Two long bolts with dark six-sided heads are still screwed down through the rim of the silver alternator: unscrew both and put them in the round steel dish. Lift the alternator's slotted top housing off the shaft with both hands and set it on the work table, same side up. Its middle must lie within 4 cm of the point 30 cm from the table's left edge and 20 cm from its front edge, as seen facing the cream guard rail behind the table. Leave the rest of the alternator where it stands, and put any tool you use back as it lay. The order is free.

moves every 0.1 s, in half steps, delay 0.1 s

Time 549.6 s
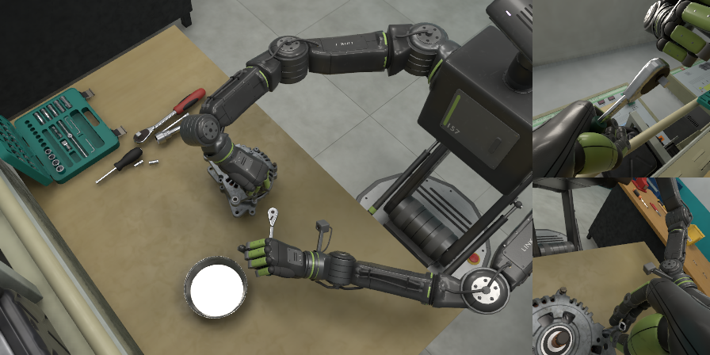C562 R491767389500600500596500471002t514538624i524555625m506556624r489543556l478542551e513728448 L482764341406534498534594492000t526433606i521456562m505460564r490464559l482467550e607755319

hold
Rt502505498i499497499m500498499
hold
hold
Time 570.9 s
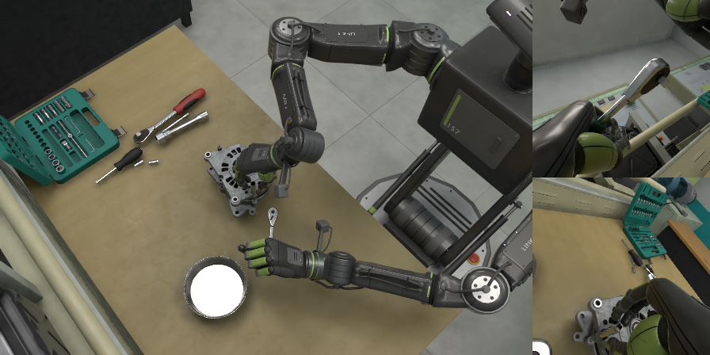C562 R491765389500600501405500531020t515529624i524565625m506564625r490540566l479539560e513720458 L482764341406534498534594492000t526433606i521456562m505460564r490464559l482467550e606754319

R505472504500498500500e503474505
R510470513500480500500e504482529
R514468521500466500500
R512480517500474500500
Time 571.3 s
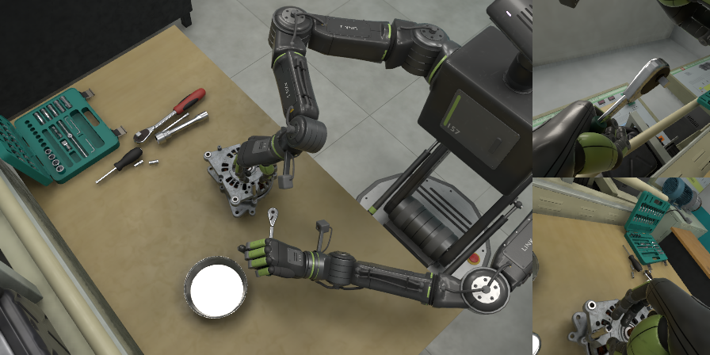C562 R493760392500600501402500519020t515529624i524565625m506564625r490540566l479539560e514715464 L482764341406534498534594492000t526433606i521456562m505460564r490464559l482467550e606754318

R508492506
hold
hold
hold
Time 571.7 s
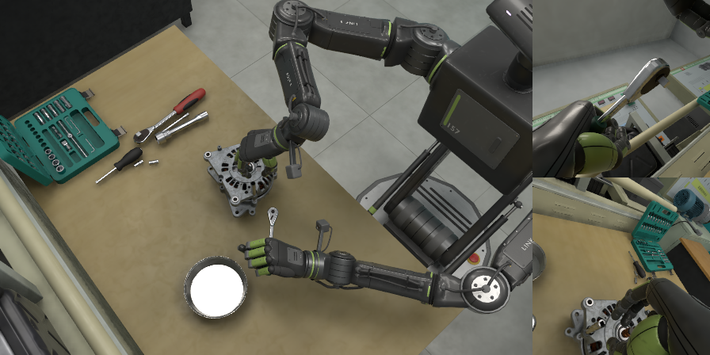C562 R493759393500600501401500514020t515529624i524565625m506564625r490540566l479539560e515715465 L482764341406534498534594492000t526433606i521456562m505460564r490464559l482467550e606754318

Rt500496502i499506502m500496498
Rt499484503i497519503m499485486
Rt500470501i497530501m499479468
Rt500466498i494532497m500487460
